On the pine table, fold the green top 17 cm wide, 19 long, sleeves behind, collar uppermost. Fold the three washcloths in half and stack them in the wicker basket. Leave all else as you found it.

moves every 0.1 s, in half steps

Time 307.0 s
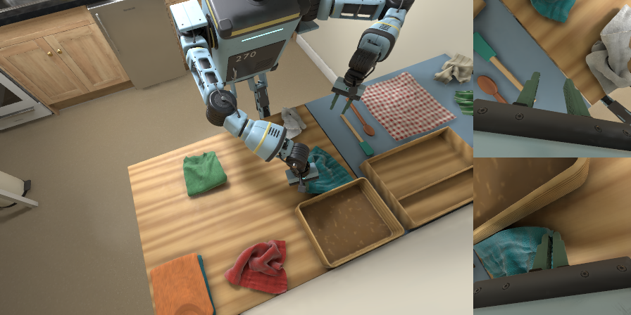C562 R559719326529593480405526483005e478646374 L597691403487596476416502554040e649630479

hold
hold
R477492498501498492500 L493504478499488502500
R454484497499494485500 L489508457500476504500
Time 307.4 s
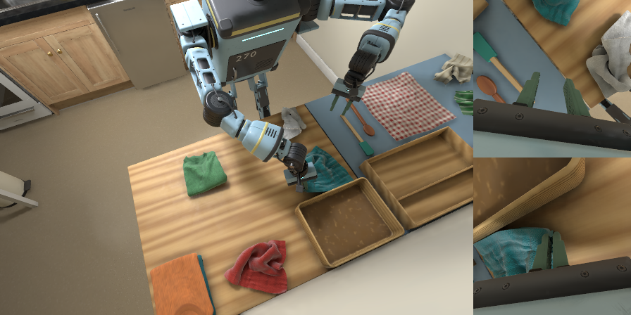C562 R556718326533592480406530483005e475646373 L596691401487596475413501549040e648630478

R441480492500494483500 L484510447500472504500
R442482495500492483500 L486508447500472504500
R445488494499492485500 L490508449500472504500
R445496494500494489500 L490508449500472504500
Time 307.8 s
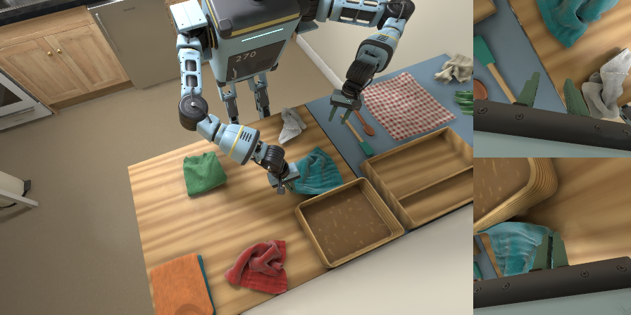C562 R544714325544588481411540477005e455645369 L593693389489596474405497530040e645632467

R443502493501494492500 L486510447500472504500
R443502493498494493500 L485510449499472504500e479500455
R443502491498494493500 L487508450499472504500
R443498491499494491500 L487508450500472504500
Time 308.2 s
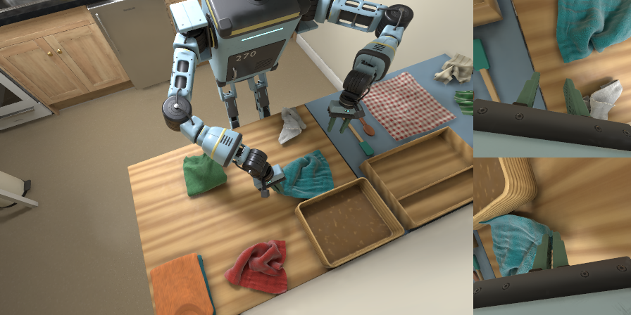C562 R532715323550585483414544473005e442646369 L591695378492595472401494510040e641632457

R443502493501494492500 L487512450500472504500
R443500491498494493500 L488508448500472504500
R443500491498494493500 L488506448499472504500
R447500492498494493500 L487508450499472504500
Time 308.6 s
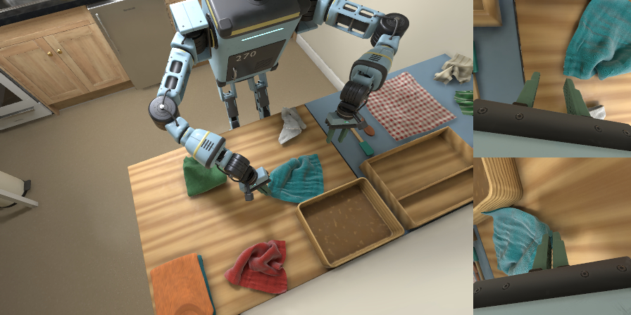C562 R520715321555582484418549469005e429648372 L588697367494595470401491489040e635634448

R467500496500496496500 L487510450500472506500
R489500500501498498500 L490510449500472506500e470504462
R500500500 L490510449500472504500
L488508453500474504500
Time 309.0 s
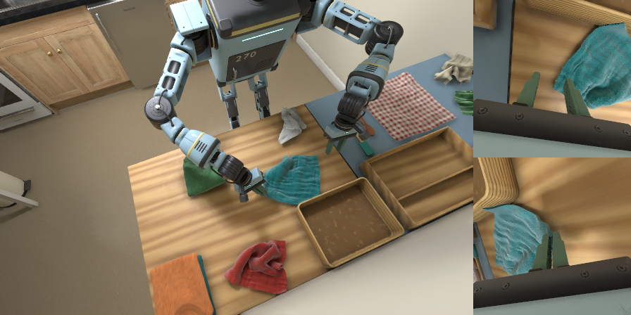C562 R517715321556581485419550468005e425649373 L585699356497595470406487468040e628636439

L492504471499484502500
hold
hold
R502500501
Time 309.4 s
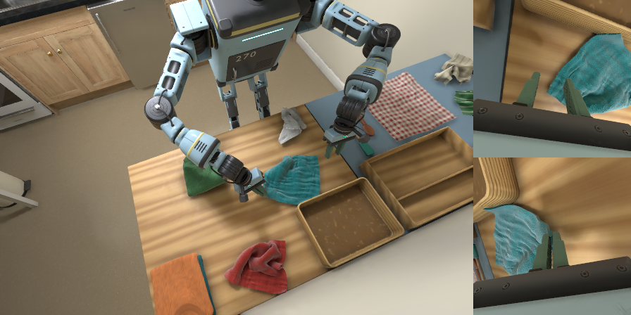C562 R517715321556581485419550468005e425649373 L585699354498595470408486464040e625636436

L500500500
hold
hold
L482514474501504496500
L464530450504508491500
